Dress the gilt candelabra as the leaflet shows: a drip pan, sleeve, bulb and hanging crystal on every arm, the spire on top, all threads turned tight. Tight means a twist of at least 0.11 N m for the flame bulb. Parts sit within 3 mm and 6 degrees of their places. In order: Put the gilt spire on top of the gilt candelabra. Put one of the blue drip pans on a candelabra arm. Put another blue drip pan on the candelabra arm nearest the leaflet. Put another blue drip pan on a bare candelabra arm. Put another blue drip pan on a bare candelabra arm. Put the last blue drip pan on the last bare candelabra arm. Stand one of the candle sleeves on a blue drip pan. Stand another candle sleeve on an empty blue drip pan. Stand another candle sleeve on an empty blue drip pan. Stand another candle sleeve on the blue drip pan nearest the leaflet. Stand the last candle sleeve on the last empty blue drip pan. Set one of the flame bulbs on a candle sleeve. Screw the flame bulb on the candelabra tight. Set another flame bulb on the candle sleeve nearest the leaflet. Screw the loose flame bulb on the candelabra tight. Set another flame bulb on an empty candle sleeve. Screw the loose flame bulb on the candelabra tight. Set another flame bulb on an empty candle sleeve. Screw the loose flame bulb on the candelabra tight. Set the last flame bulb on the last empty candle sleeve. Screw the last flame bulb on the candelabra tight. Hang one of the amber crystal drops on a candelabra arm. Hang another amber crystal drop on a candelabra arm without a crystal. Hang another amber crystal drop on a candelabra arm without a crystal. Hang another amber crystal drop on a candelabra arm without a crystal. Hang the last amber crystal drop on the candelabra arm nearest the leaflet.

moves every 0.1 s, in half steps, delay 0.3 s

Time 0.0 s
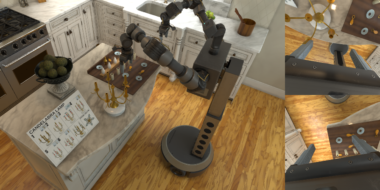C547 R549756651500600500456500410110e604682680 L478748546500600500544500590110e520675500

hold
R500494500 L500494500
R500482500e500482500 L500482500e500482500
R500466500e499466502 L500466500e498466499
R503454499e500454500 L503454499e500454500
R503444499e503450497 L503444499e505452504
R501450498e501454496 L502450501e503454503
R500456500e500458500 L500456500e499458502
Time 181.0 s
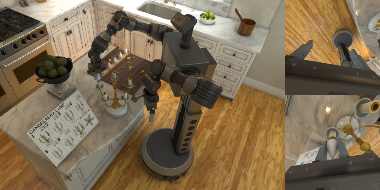C547 R430762531500600500600500507030e464679581 L515729432500600500477500597110e568656400

R501504498500610500500e499502502
R501504498500610500500
R501504498500612500500e497508503
R501502498500602500500
R500502500500584500500e496508505
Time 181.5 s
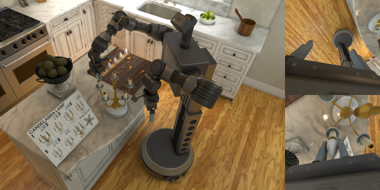C547 R430762531500600500552500414030e464679581 L515729432500600500477500597110e568656400

R500502500500556500500
R500502500500526500500
hold
hold
R500502500500500500511
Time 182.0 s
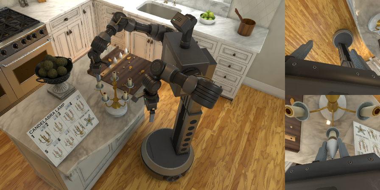C547 R430762531500600500501500400030e463680581 L515729432500600500477500597110e568655399

hold
hold
hold
R502500501500496500500
R502500501500472500500
R500500500500444500500
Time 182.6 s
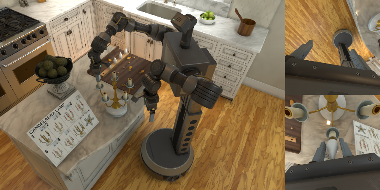C547 R430762531500600500501500400041e463681581 L515729432500600500477500597110e568655399

R500500500500416500500
R500500500500398500500e512476496
R500500500500390500500
R500498500500386500500
R500498500500386500500
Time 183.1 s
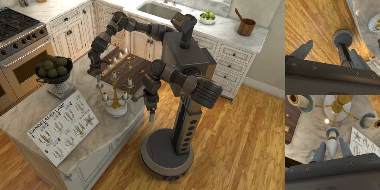C547 R430763531500600500546500411041e465678580 L515729432500600500477500597110e568655399

R500498500500386500500
R500500500500388500500e506490500
R500500500500386500500e501498503
R499500502500388500500e499500502
R499500502500388500500e499502502
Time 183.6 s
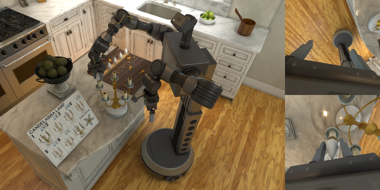C547 R430762530500600500600500505041e467673579 L515729432500600500477500597110e568656400

R500500500500386500500e499502502
R502500501500388500500
R502500501500386500500e500498500
R500500500500386500500e497504501
R500500500500388500500e498502499
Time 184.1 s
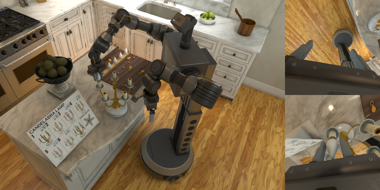C547 R430762531500600500556500583041e468672579 L515729432500600500477500597110e568656400

R500500500500388500500e500500500
R500500500500388500500e499502502
R500500500500386500500e499502502
R499498502500386500500
R499500502500388500500e502498501
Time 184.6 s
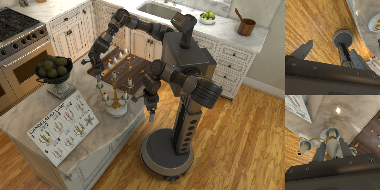C547 R430763531500600500449500586041e467673579 L515729432500600500477500597110e568656400

R500500500500386500500e497504501
R500500500500386500500e497504501
R500498500500386500500e500498500
R500500500500386500500e499500502
R500500500500388500500
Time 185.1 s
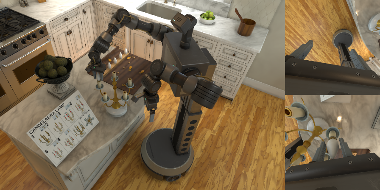C547 R430762531500600500400500509041e467673579 L515729432500600500477500597110e568655400

R502500501500390500500
R502498501500406500500
R502498501500426500500
R500500500500458500500
R500500500500484500500
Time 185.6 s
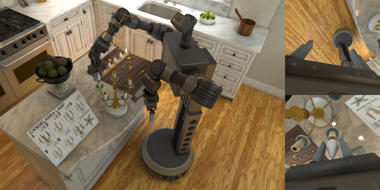C547 R430762531500600500439500420041e469670578 L515729432500600500477500597110e568655399

hold
hold
hold
R500500500500500500484
hold
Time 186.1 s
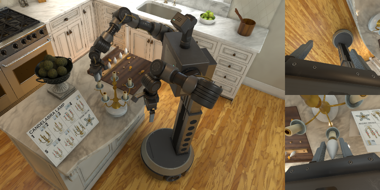C547 R430762531500600500462500407041e470669577 L515729432500600500477500597110e568655399

hold
hold
R500500500500516500500
R500500500500540500500
R500500500500568500500
R500500500500592500500
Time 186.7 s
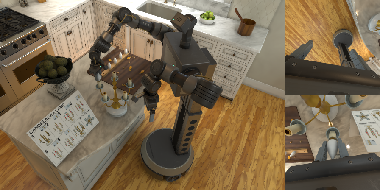C547 R430762531500600500461500408030e470669577 L515729432500600500477500597110e568655399

R500500500500604500500
R500500500500608500500
R502500501500608500500
R502500501500608500500
R502500501500610500500
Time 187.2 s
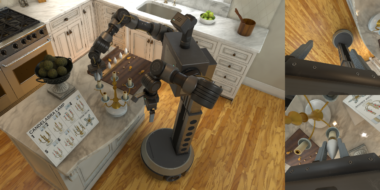C547 R430763530500600500405500468030e467674579 L515729432500600500477500597110e568655399

R502500501500612500500e494516506
R502500501500610500500e499504504
R502500501500608500500e499502502
R502500501500610500500e501498503
R504500501500610500500
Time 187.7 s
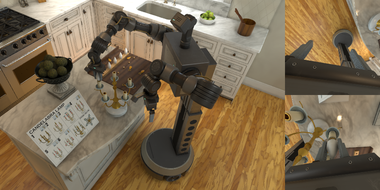C547 R429763531500600500422500562030e464678580 L514729432500600500477500597110e568656400

R504500501500610500500e499500502
R504500501500610500500e501498503
R504500499500610500500e500500500
R503500499500610500500e500500500
R503500499500610500500e500500500
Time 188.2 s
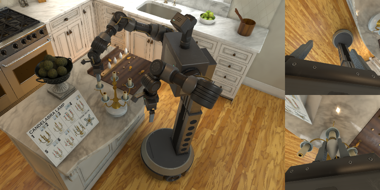C547 R429763531500600500500500600030e464679581 L514729432500600500477500597110e568656400

R503500499500612500500e500500500
R503500499500610500500e502498501
R503500499500608500500e499502502
R503500499500608500500e500500500
R503500499500610500500e500500500
